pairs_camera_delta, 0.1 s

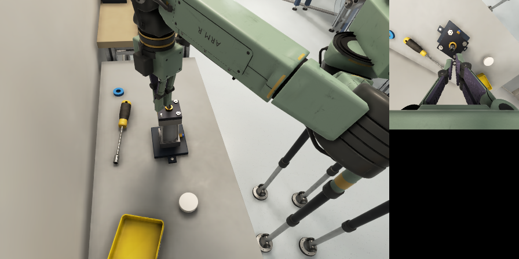R -79 -69 537, -8 62 78, 73 57 -37, 7. Base. Camera 584, 8 -62 -78

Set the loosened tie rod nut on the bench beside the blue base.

position x=+1 y=-5 z=-20 rotation rx=-0.1 ry=+1.1 rz=+1.4 grip=-2 | base forward=+0 left=+0 turn_left=+0.0
